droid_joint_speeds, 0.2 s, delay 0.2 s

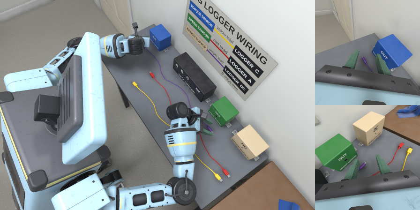R joints 103 30 -70 97 -160 111 83, 647 -252 901, 57 -56 -61, -64 -76 11, 49. L joints 98 41 -60 93 -163 102 81, 668 382 904, 52 61 -59, 76 -65 -1, 49. Torso joints 330. Base. Camera 277 -370 1836, 22 34 -91, 83 -55 0

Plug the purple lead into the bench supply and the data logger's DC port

[0.27, -0.32, -0.35, -0.72, 0.39, -0.01, 0.60, 0.55, 0.23, -0.19, -0.31, -0.48, 0.20, 0.10, 0.43, 0.55, -0.004, 0.000, 0.000, 0.00]
